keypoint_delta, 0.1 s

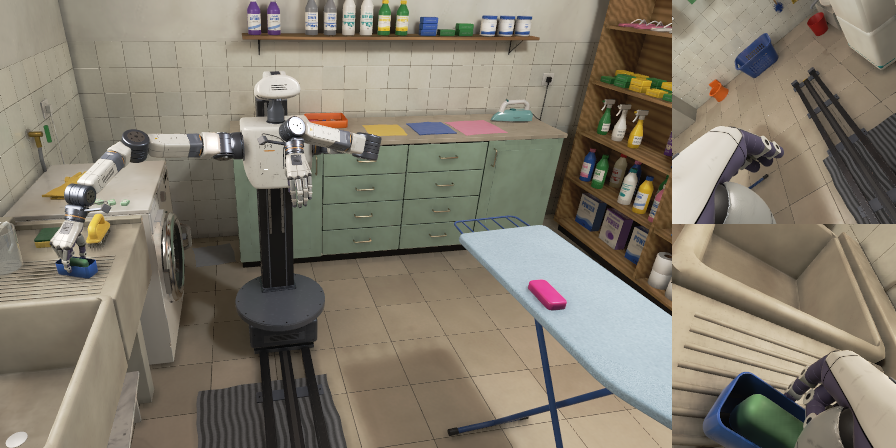R -813 845 1324, 0 100 0, -22 0 -98, 32, tips 14 14 125, 15 76 126, 6 45 63, -10 43 56, -22 42 51. L -123 652 1461, 0 100 0, -24 0 97, 96, tips 15 12 123, 21 -106 124, 4 -106 125, -13 -107 122, -28 -104 102. Base. Camera 1731, 1 46 89, 100 -2 0

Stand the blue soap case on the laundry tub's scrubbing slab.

R500499500497501485503501515t501510499i501491499m500500500r500500500l500500500 L500500500 B500500500
